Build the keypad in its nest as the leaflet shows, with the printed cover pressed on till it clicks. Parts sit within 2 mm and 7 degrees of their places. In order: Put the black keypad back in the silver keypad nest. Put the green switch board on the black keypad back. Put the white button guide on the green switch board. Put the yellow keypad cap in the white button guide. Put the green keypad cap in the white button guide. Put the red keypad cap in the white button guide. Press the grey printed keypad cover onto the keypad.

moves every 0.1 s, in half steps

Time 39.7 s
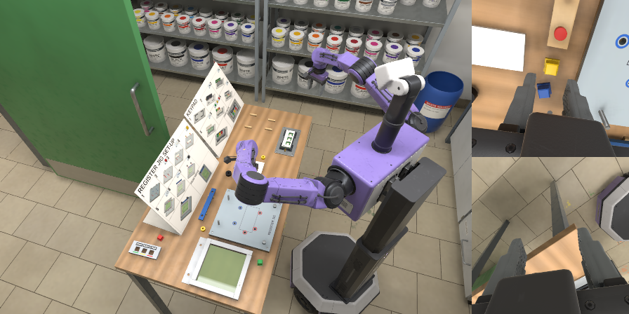C551 R595800604500600500570500428062e620712531 L501815471500600500468500405034e503719397

hold
hold
hold
L500522500500496500500
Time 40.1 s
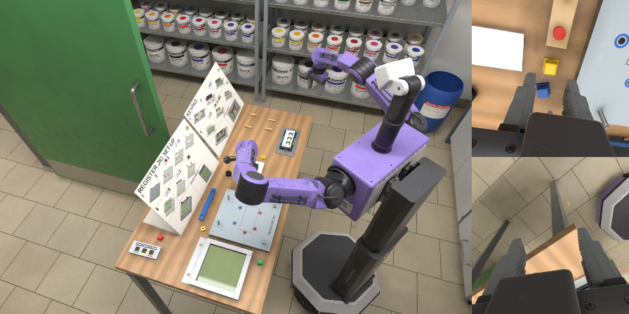C551 R595799604500600500570500428062e620712531 L501815471500600500468500405034e503719397

L500544500500492500500
L501560498
L501562498
L501554498
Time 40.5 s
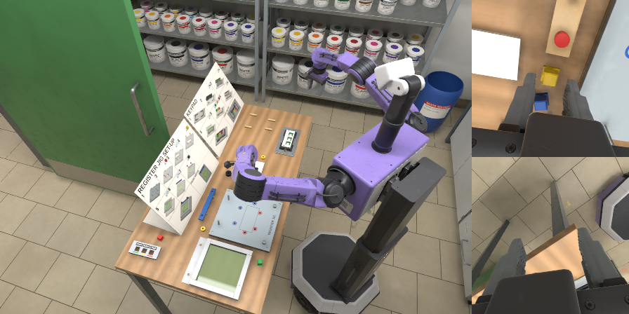C551 R595800604500600500570500428062e620712531 L501823470500600500472500404034e502720401

L500542500
L500526500
hold
hold
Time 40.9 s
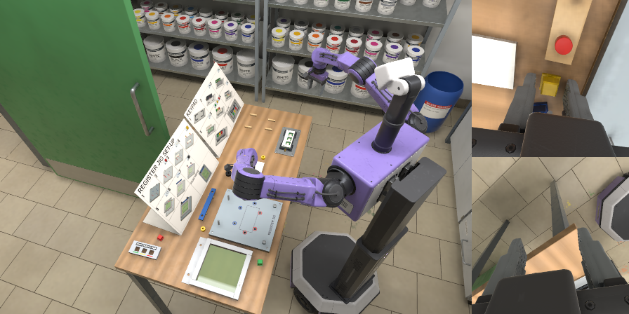C551 R595800604500600500570500428062e620712531 L501827470500600500472500404034e501722403

L500502500500500500475
hold
hold
hold
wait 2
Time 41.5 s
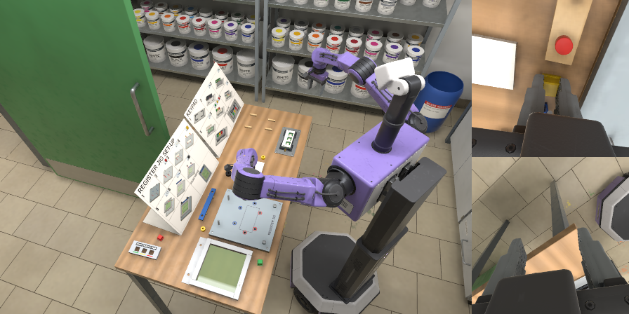C551 R595800604500600500570500428062e620712531 L501828470500600500472500404017e501722403

L504474502e503496486
L509450509500496500500
L531428537500482500500
L553424568500466500500
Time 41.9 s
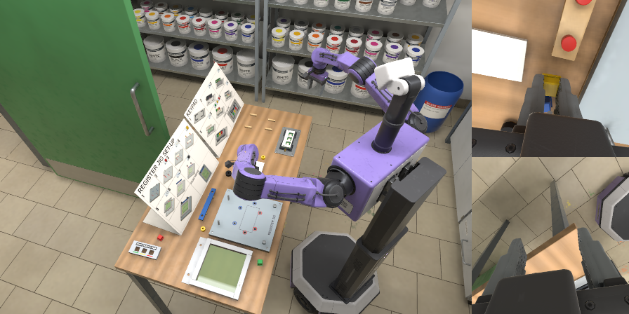C551 R595799604500600500570500428062e620712531 L503821473500600500476500403017e502720402

L580440601500444500500
L594460622500426500500e540438640
L605482632501414498500
L609492636501408498500
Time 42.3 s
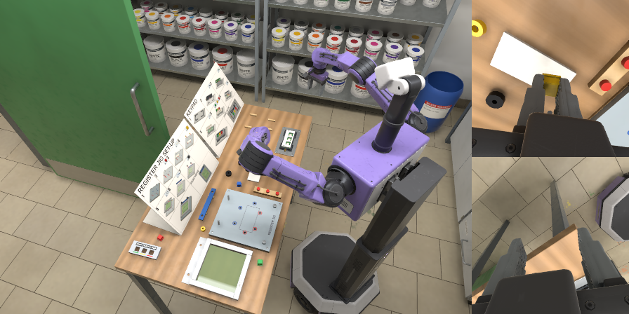C551 R595800604500600500570500428062e620712531 L516814491499600499513500401017e507710421

L611498637501404498500
L610500639503404499500
L610500639503404499500e595496642
L612500640503404499500e600508632
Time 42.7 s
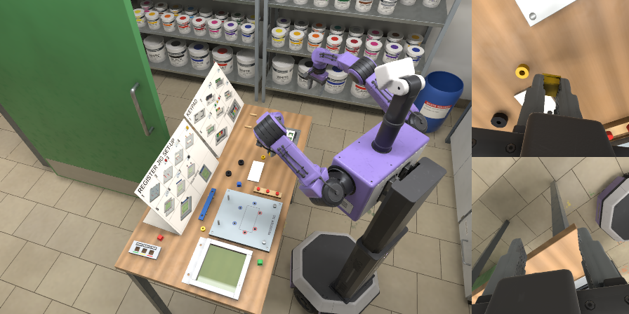C551 R595800604500600500570500428062e620712531 L532814511499600499560500420017e521706445

L612502640503404499500e605520623
L608504638503406499500e609530614
L605508632503420499500e604544602
L595514620503436499500e590556589
